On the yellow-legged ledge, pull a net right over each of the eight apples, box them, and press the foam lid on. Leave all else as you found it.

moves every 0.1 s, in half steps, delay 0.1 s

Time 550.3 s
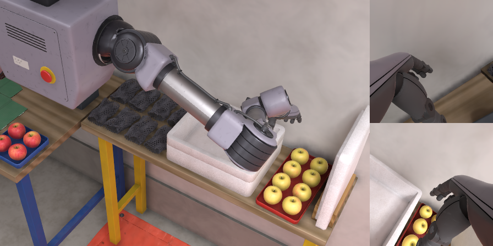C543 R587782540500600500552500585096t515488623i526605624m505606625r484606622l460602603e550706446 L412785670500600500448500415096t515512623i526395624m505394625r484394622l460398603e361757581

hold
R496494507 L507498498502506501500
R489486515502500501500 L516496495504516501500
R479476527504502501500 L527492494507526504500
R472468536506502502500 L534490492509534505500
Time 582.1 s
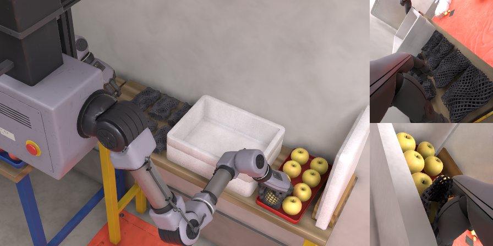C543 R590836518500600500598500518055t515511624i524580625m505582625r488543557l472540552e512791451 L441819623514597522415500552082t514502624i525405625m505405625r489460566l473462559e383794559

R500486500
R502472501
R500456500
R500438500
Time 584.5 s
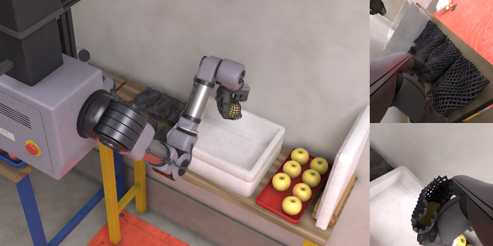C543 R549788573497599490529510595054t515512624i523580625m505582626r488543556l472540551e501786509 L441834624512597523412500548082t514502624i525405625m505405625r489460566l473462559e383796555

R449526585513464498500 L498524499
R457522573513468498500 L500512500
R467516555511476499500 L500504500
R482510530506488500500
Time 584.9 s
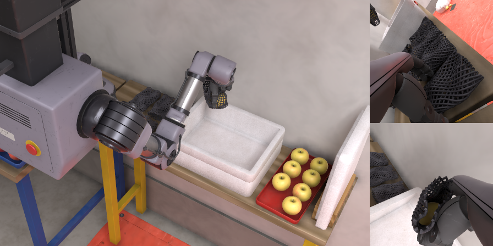C543 R541792588499600497508503600054t515512624i523579625m505582626r488543556l472540551e495784515 L440838624512597523412500548082t514502624i525405625m505405625r489460566l473462559e383796554

R495504511
hold
R501500498
Lt501499500i500501500m500501500
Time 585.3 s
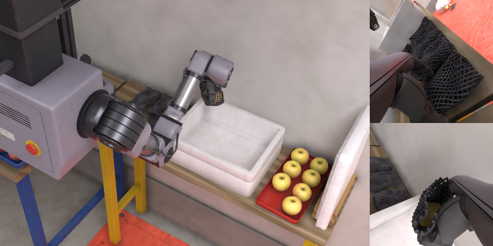C543 R538794592499600500502500600054t515512624i523579625m505582626r488543556l472540551e493784516 L441838624512597523412500548082t514502624i525405625m505405625r489460566l473462559e383796554

R500516500 Lt501495500i500505500m500505500
R501536502 Lt500492500i499508500m500508500
R502570501 Lt500490500i499510500m500510500
R500592500 Lt500489500i499511500m500511500
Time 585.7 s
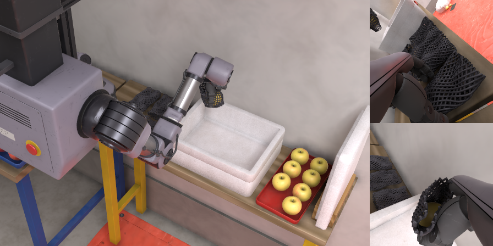C543 R539799593499600500503500600054t515512624i523579625m505582626r488543556l472540551e492785514 L441838624512597523412500548070t515496624i524411625m505411625r489460566l473462559e383796554

R500604500501500498500 Lt500489500i499511500m500511500
R500608500 Lt500489500i499511500m500511500
R501586498 Lt500490500i499511500m500511500
R501556498 Lt500490500i499511500m500511500
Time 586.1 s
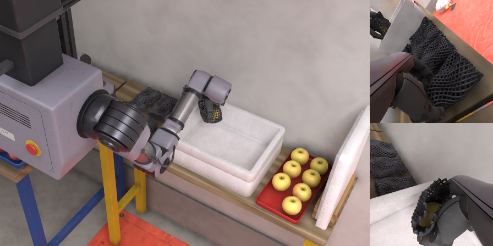C543 R539820592500600500502500600054t515512624i523579625m505582626r488543556l472540551e490789508 L440838624512597523412500548043t515483624i523425625m505425625r489460566l473462559e383796554

R501534502 Lt500490500i499511500m500511500
R499532502 Lt500490500m500510500
R500528500 Lt500490500i499506500m500505500
R499522498 Lt500496500i500504500m500503500
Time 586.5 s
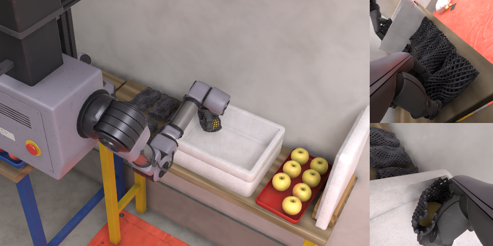C543 R539828593500600500503500600054t515512624i523579625m505582626r488543556l472540551e490790507 L441838624512597523412500548018t515471625i522437626m505438625r489460566l473462559e383796554

R500510500 Lt500498500i500501500
Lt500496499i500503499m500504499
Lt501491497i500505498m500506498r500500498l500500498
Lt501489497i499506498m500506498r500500497
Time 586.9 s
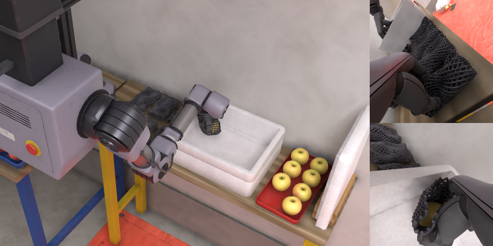C543 R539830592500600500503500600054t515512624i523579625m505582626r488543556l472540551e490790507 L440838624512597523412500548010t515466624i522441625m505442625r489460565l473462559e383796554

R500500500 Lt501493498l500500497
Lt500496499r500500497
Rt501511500i500496500m500495499r500500501l500500501 Lt500498499i500502500m500501500r500500497l500500498
R500498500t500501501i500504501m500502500r500498505l500498504 Lt500499500i500501500l500500498
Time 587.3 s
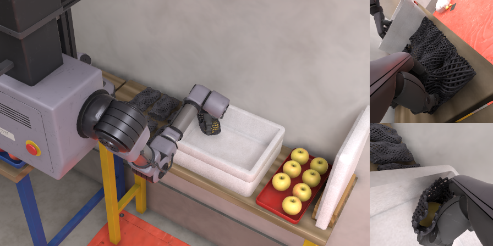C543 R539830592500600500503500600054t515512624i523579625m505582626r488543556l472540551e490790507 L440838624512597523412500548003t515462623i521443624m505445624r489459561l473462556e383796554

R500496500t500491500i501512500m500510499r500499505l500499505 L500490500t501500500m500500501r500499498l500500498
R500492500t500488500i501513500m500511500r500498507l501498507 L500476500t500501500r500499499l500499499
R500488500t500488499i501511499m500510499r500499506 L504460499496498499500t500501500r500500501l500499500
R500482500t500494500i500505500m500504500 L513452500490494499500l500500501
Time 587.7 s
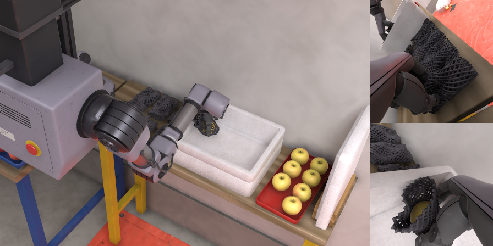C543 R539829592500600500503500600078t515501625i525593626m505593625r489540564l473538559e490790507 L441834624512597522412500547005t515464623i521443624m505444625r488459560l473461554e383796555

R500464500t500499500i500501500 L527458494481488500500i500500501r500501503l500500502
R501440502r500500501 L545470489473482500500t500500501
R502420501 L557482486466478500500t500501501r500500502l500500502
R502404501 L563484486465478500500
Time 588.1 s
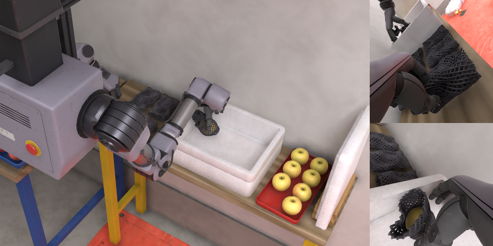C543 R539818592500600500503500600080t515499625i525594626m505595625r489540566l473537559e490789509 L448827621510599506407507536006t515465624i521443626m505444625r489460563l473461556e390794558

R502398501499506504500 L562482488465478500500t500499500i500501500m500501500r500500501l500501501
R506402502498514508500 L560482487466480502500r500500501
R509406505496524511500 L560480487464480502500l500500501
R513416506494532513500 L560480489466480502500i500501500r500500501
